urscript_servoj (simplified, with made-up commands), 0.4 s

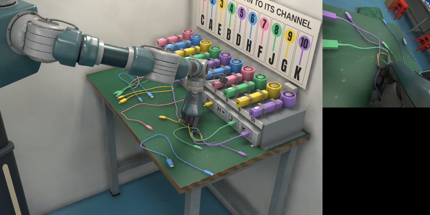R joints 67 39 -95 54 -98 90 -9, 549 -352 0, 18 8 -98, -88 -43 -20, 7, tips 18 31 106, 18 63 107, 6 43 74, -10 41 63, -22 40 57. Torso joints 759. Base. Camera -485 -1045 892, 64 54 -55, 65 -76 0
servoj([1.1770, 0.6877, -1.6495, 0.9366, -1.7100, 1.5658, -0.1562])
rq_move(238)
set_thumb([0.018, 0.031, 0.106])
set_index([0.018, 0.063, 0.107])
set_middle([0.006, 0.043, 0.074])
set_ring([-0.010, 0.041, 0.063])
set_little([-0.022, 0.040, 0.057])
set_torso([0.759])
set_base([0.000, 0.000, 0.0000])

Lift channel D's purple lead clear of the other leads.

servoj([1.1839, 0.6907, -1.6467, 0.9382, -1.7023, 1.5849, -0.1442])
rq_move(241)
set_thumb([0.018, 0.034, 0.105])
set_index([0.019, 0.061, 0.106])
set_middle([0.006, 0.044, 0.073])
set_ring([-0.010, 0.040, 0.065])
set_little([-0.021, 0.039, 0.059])
set_base([0.000, 0.000, -0.0003])
